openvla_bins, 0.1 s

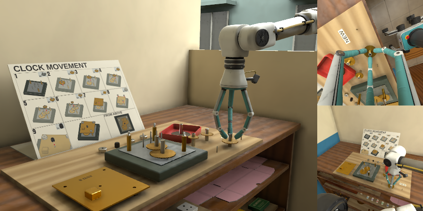R 223 89 930, 0 98 19, -14 19 -97, 24, tips 0 -18 200, 16 9 199, -16 9 200. Base. Camera 320, 0 -98 -20

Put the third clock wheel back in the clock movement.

128 128 128 128 128 128 27 128 132 128 125 126 128 133 125 128 128 128 128
